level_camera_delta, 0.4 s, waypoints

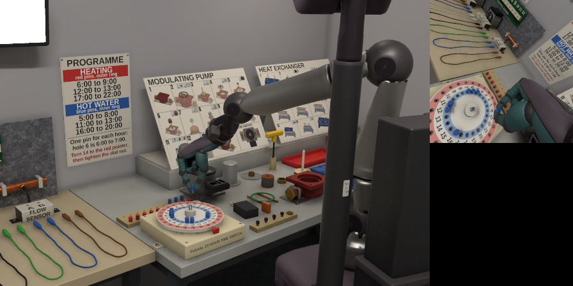R -50 470 1222, 0 100 1, -94 0 33, 0, tips 15 36 124, 16 55 125, 7 45 64, -10 42 56, -22 42 51. Base. Camera 585, 0 28 96, 100 -1 0

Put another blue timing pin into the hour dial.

R543528449499491499500t501511497i502490496m500500500r500500500l501499501 B500500500
